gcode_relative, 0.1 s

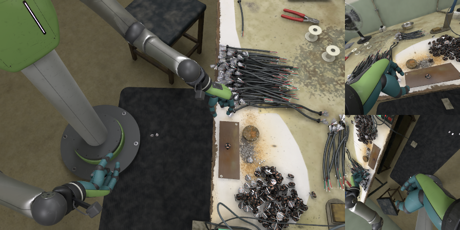R 565 -25 251, -48 85 -21, 38 -1 -93, 20, tips 15 23 124, 15 71 125, 6 44 74, -10 41 66, -21 39 60. L 627 383 95, 31 -18 -93, -57 -82 -3, 20, tips 15 -22 125, 15 -71 126, 6 -44 74, -10 -40 66, -21 -39 59. Camera 877 -27 1031, -35 26 -90, 67 74 -5

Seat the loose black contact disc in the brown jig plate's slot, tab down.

T2 G91 G1 X0.0 Y0.0 Z0.0 A0.0 B0.0 C0.0 S20.0
